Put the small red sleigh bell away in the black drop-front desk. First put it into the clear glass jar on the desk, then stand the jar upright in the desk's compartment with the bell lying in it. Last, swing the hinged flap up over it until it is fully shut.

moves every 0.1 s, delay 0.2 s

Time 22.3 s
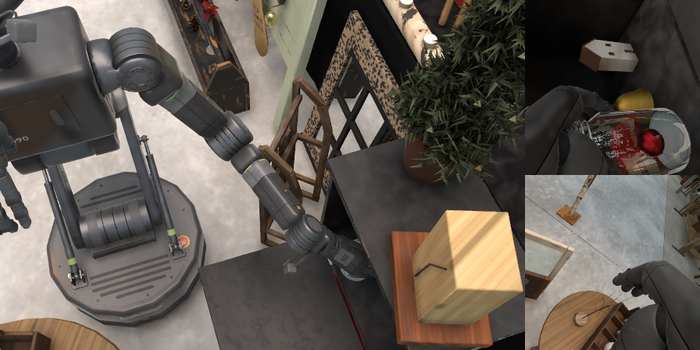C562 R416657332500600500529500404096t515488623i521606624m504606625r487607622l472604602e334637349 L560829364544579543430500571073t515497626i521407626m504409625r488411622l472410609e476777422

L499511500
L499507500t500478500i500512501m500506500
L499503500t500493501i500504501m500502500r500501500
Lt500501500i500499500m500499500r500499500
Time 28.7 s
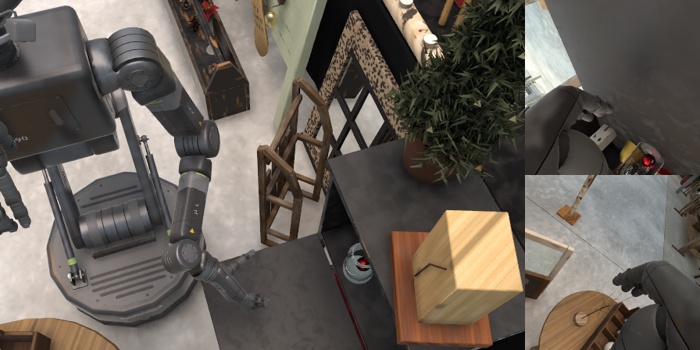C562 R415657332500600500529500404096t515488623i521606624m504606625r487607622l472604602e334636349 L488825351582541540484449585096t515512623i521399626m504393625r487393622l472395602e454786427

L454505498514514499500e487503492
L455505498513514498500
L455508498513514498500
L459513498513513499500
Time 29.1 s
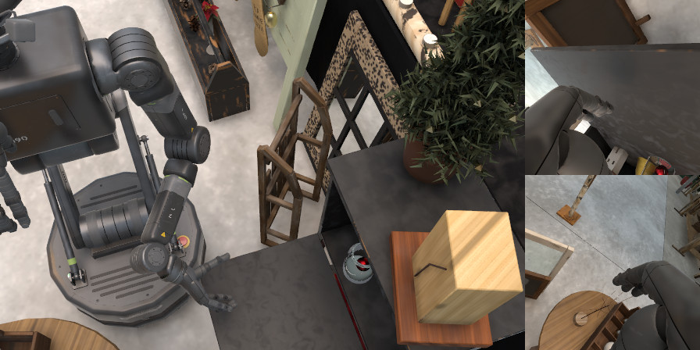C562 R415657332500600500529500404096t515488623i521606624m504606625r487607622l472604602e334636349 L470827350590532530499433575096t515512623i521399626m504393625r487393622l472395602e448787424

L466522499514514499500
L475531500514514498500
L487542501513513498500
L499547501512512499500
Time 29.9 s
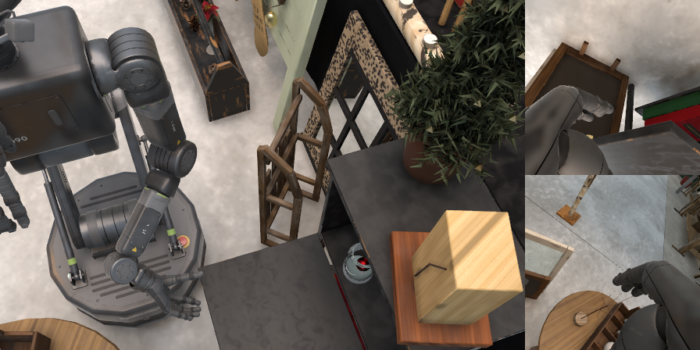C562 R415657332500600500529500404096t515488623i521606624m504606625r487607622l472604602e334636349 L456851349598520506515412544096t515512623i521399626m504393625r487393622l472395602e443787418

L529502502500501501500
L520501501
L509500500
hold
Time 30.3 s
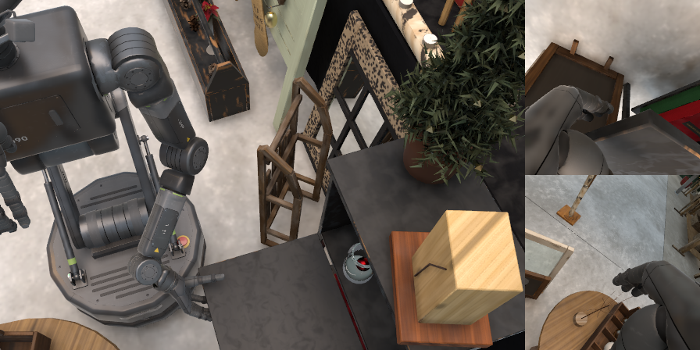C562 R415657332500600500530500404096t515488623i521606624m504606625r487607622l472604602e334636349 L469854350598520504517411543096t515512623i521399626m504393625r487393622l472395602e450786419

hold
hold
hold
hold
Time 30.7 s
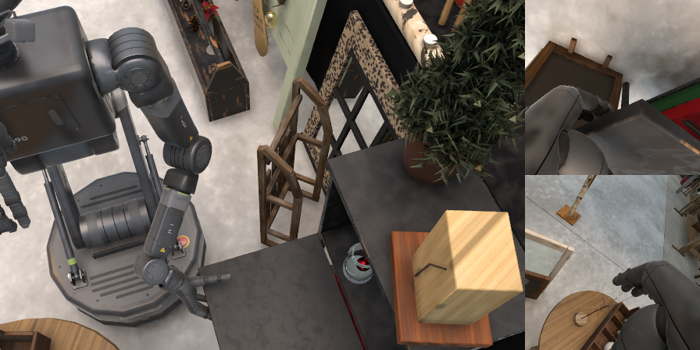C562 R415657332500600500529500404096t515488623i521606624m504606625r487607622l472604602e334636349 L470854350598521504517411543096t515512623i521399626m504393625r487393622l472395602e451786420

L500500500
hold
hold
hold
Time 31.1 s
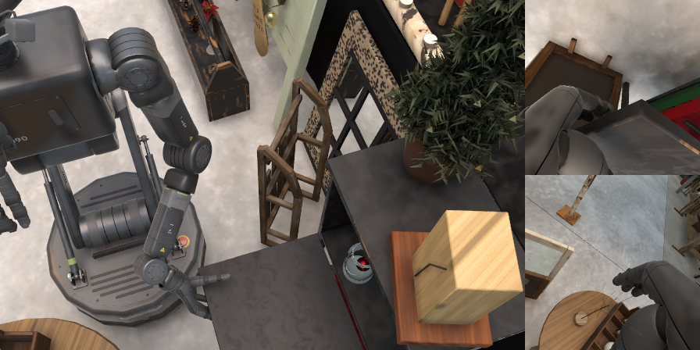C562 R415657332500600500529500404096t515488623i521606624m504606625r487607622l472604602e334636349 L470854350598521504517411543096t515512623i521399626m504393625r487393622l472395602e451786420

hold
hold
hold
hold
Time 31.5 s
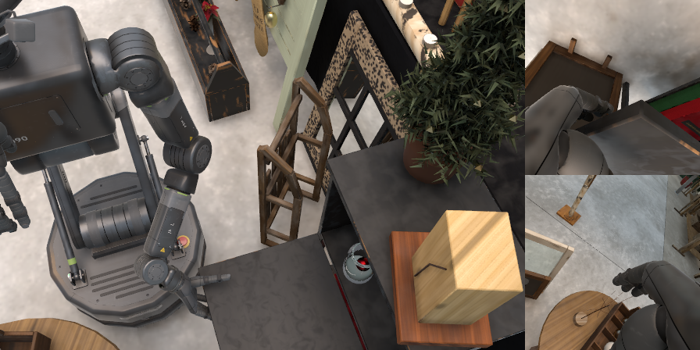C562 R415657332500600500529500404096t515488623i521606624m504606625r487607622l472604602e334636349 L470854350598521504517411543096t515512623i521399626m504393625r487393622l472395602e451786420

hold
hold
hold
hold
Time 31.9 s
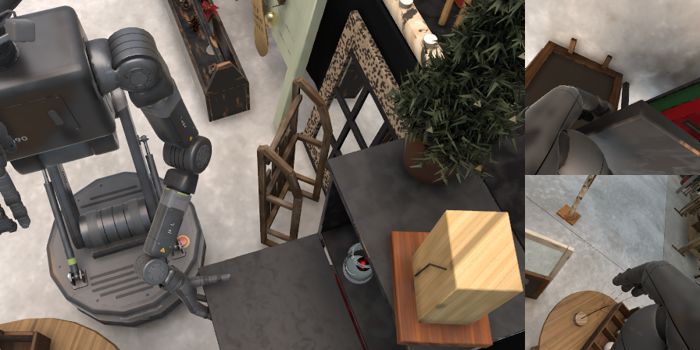C562 R415657332500600500529500404096t515488623i521606624m504606625r487607622l472604602e334636349 L470854350598521504517411543096t515512623i521399626m504393625r487393622l472395602e451786420

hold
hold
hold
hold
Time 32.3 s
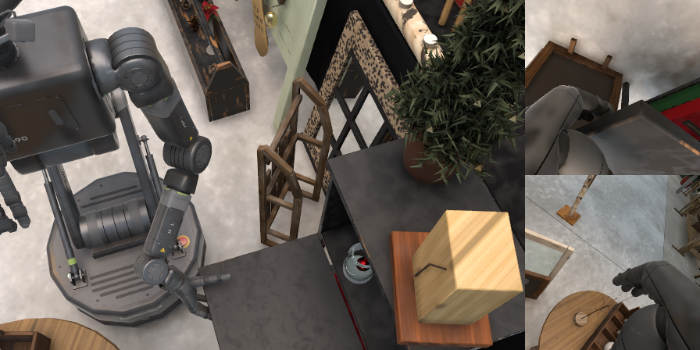C562 R415657332500600500529500404096t515488623i521606624m504606625r487607622l472604602e334636349 L470854350598521504517411543096t515512623i521399626m504393625r487393622l472395602e451786420

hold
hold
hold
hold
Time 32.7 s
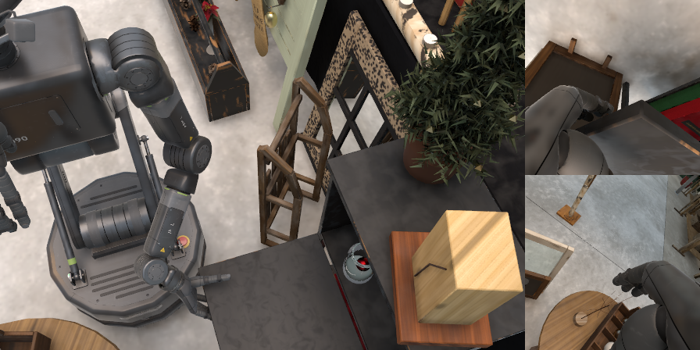C562 R415657332500600500529500404096t515488623i521606624m504606625r487607622l472604602e334636349 L470854350598521504517411543096t515512623i521399626m504393625r487393622l472395602e451786420

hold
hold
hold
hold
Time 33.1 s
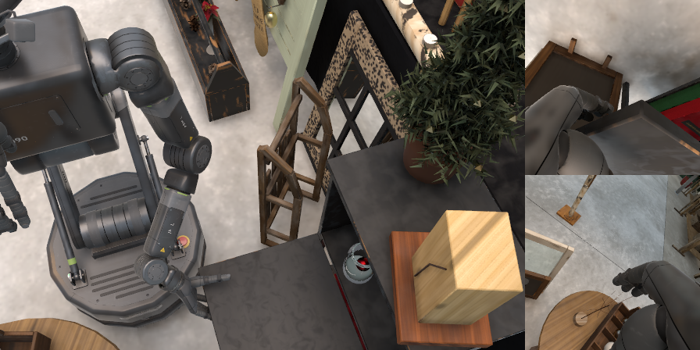C562 R415657332500600500529500404096t515488623i521606624m504606625r487607622l472604602e334636349 L470854350598521504517411543096t515512623i521399626m504393625r487393622l472395602e451786420

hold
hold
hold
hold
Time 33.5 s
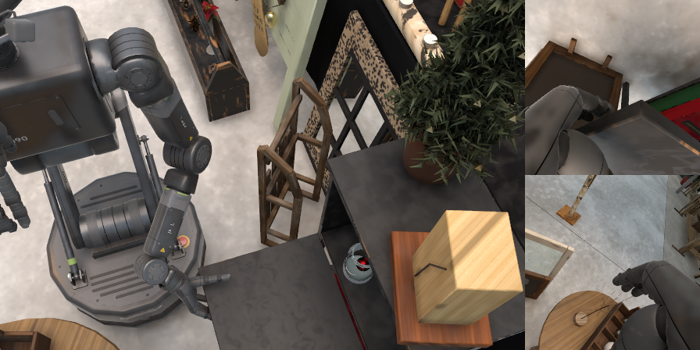C562 R415657332500600500529500404096t515488623i521606624m504606625r487607622l472604602e334636349 L470854350598521504517411543096t515512623i521399626m504393625r487393622l472395602e451786420

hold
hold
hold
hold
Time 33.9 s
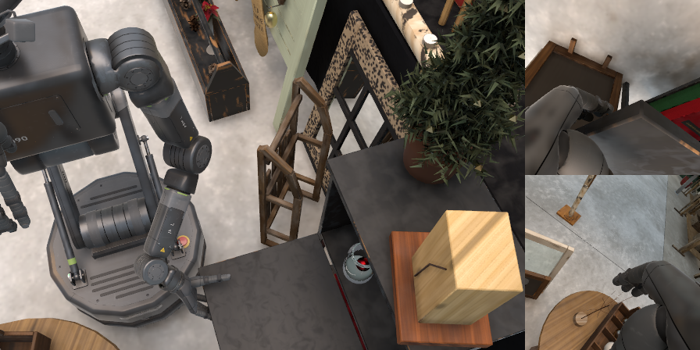C562 R415657332500600500529500404096t515488623i521606624m504606625r487607622l472604602e334636349 L470854350598521504517411543096t515512623i521399626m504393625r487393622l472395602e451786420

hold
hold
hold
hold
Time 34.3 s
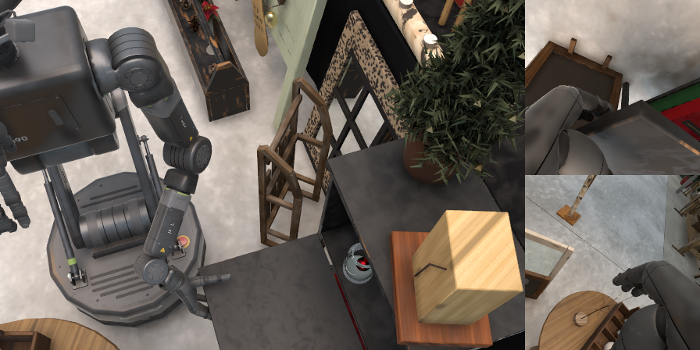C562 R415657332500600500529500404096t515488623i521606624m504606625r487607622l472604602e334636349 L470854350598521504517411543096t515512623i521399626m504393625r487393622l472395602e451786420

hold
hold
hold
L499495500
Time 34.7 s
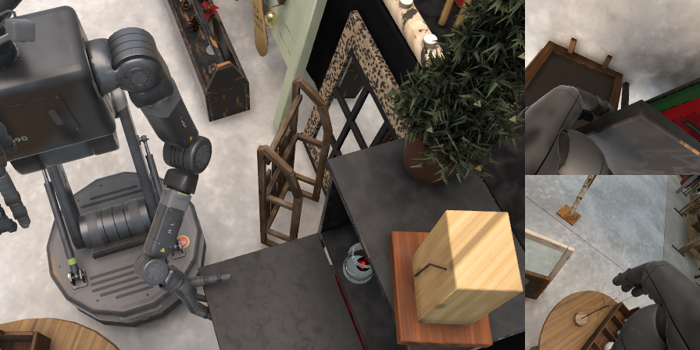C562 R415657332500600500529500404096t515488623i521606624m504606625r487607622l472604602e334636349 L470854350598521504517411543096t515512623i521399626m504393625r487393622l472395602e451786420

L500490500
L500482501
L500473501500501501500
L502462500499501501500l499502501
